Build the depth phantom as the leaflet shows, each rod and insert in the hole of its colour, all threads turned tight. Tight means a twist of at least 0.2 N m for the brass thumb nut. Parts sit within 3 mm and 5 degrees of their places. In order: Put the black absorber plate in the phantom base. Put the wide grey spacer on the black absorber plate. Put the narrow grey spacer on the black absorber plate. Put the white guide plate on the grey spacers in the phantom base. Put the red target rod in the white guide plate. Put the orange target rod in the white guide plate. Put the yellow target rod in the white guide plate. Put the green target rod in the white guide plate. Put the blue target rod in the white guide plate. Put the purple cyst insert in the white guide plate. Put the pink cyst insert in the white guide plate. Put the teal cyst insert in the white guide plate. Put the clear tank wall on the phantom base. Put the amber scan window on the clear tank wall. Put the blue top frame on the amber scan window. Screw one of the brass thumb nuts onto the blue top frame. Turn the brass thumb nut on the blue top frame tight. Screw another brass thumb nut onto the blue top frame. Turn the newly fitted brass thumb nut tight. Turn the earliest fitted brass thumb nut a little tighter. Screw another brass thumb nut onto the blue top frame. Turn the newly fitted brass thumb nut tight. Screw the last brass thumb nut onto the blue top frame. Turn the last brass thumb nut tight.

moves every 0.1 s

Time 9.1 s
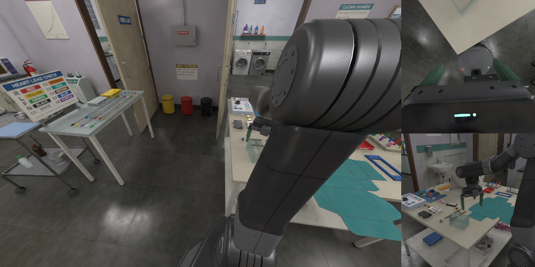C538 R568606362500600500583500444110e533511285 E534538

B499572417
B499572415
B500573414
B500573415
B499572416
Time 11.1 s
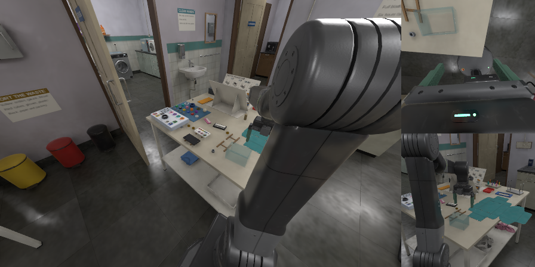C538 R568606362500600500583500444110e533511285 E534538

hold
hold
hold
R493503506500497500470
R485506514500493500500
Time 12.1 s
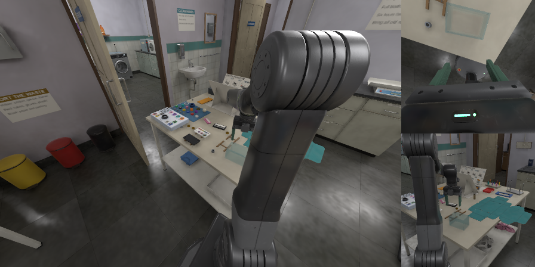C538 R549614380501600499596499471080e531513300 E534538

R459516537501481501500
R460517537500481501500
R460517538500481500500
R460516538501481500500
R460516537501481501500
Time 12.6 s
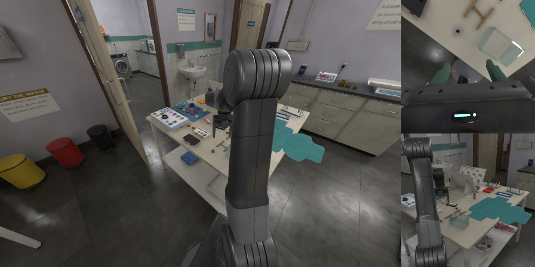C538 R528623401501600499600499506080e524520320 E534538

R461516537501481501500
R461516538501482501500
R460516538501482501500
R460516537500481500500
R460516537500481500500
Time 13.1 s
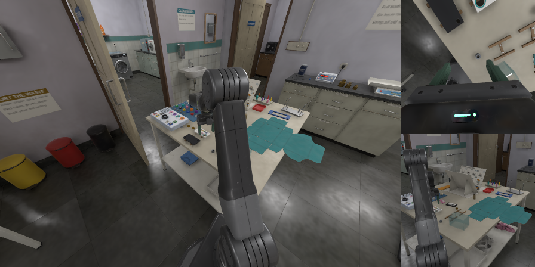C538 R509632419500600499593500536080e513533339 E534538

R461516537501481501500
R461516537501482501500
R462516535501482500500
R467521531501484500500
R474525524501488501500
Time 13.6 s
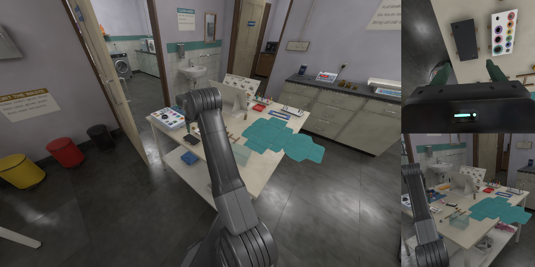C538 R488641439501600500576500565080e501552355 E534538

R485523514501493501500
R494517505
R499508500
R500502498500500500500
hold
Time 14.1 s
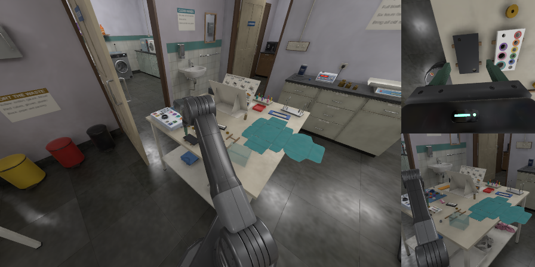C538 R483650445500600500570500572080e498559359 E534538

hold
hold
hold
R501498498
R501497498
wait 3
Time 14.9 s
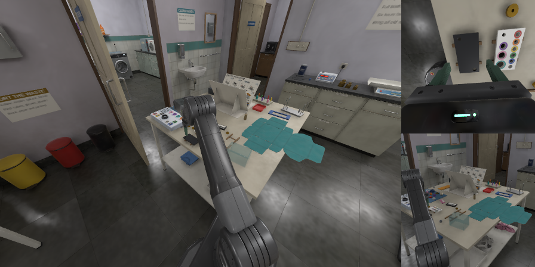C538 R483650444500600500570500572080e499558359 E534538

R501505498
R501513497
R501523497
R500528498
R500528498
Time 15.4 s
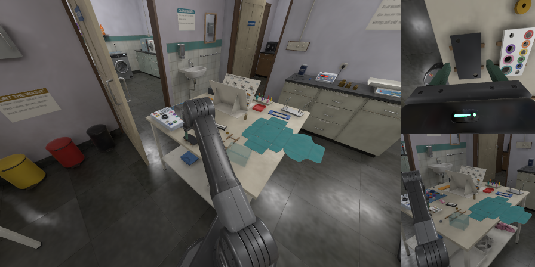C538 R483660444500600499570500572080e498562361 E534538

R500522498
R500515498
R500510499
hold
hold
